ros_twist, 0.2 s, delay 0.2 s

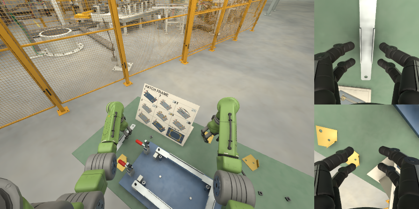R 521 -276 1029, 0 0 -100, -22 98 0, 46, tips 19 -31 147, 18 31 147, -18 31 147, -18 -31 146. L 587 267 908, 0 0 -100, 38 93 0, 45, tips 18 31 146, 18 -30 146, -18 -31 146, -18 31 146. Base. Camera 116 5 1673, 71 5 -70, 6 -100 0

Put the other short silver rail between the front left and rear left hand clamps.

right_twist: {linear: {x: 0.000, y: 0.000, z: 0.000}, angular: {x: 0.00, y: 0.00, z: 0.00}}
right_gripper: {position: 0.046}
right_thumb: {thumb_x: 0.000, thumb_y: 0.000, thumb_z: 0.000}
right_index: {index_x: 0.000, index_y: 0.000, index_z: 0.000}
right_middle: {middle_x: 0.000, middle_y: 0.000, middle_z: 0.000}
right_ring: {ring_x: 0.000, ring_y: 0.000, ring_z: 0.000}
left_twist: {linear: {x: 0.002, y: 0.004, z: -0.065}, angular: {x: 0.00, y: 0.00, z: 0.00}}
left_gripper: {position: 0.045}
left_thumb: {thumb_x: 0.000, thumb_y: 0.000, thumb_z: 0.000}
left_index: {index_x: 0.000, index_y: 0.000, index_z: 0.000}
left_middle: {middle_x: 0.000, middle_y: 0.000, middle_z: 0.000}
left_ring: {ring_x: 0.000, ring_y: 0.000, ring_z: 0.000}
cmd_vel: {linear: {x: 0.000, y: 0.000}, angular: {z: 0.00}}
